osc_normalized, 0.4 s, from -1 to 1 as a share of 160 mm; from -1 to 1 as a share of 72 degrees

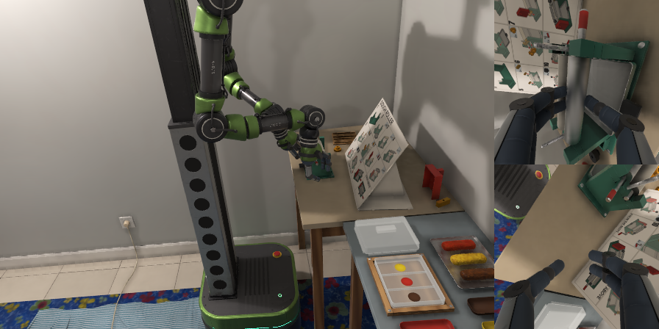R 352 -143 921, 34 25 -91, 65 64 41, 36, tips 0 -27 146, 12 26 146, -12 26 146. L 344 86 890, 83 1 -55, -55 0 -83, 22, tips 0 19 144, 12 -21 146, -12 -20 146. Base. Camera 188 -1307 1659, -8 86 -50, 99 2 -12

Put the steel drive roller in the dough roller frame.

[0.000, 0.000, 0.000, 0.000, 0.000, 0.000, 0.43, 0.000, 0.000, 0.000, 0.000, 0.000, 0.000, 0.000, 0.000, 0.000, -0.001, -0.002, 0.000, 0.000, 0.000, 0.000, 0.56, 0.000, 0.230, 0.114, 0.000, -0.213, 0.096, 0.000, -0.213, 0.097, 0.000, 0.000, 0.000]
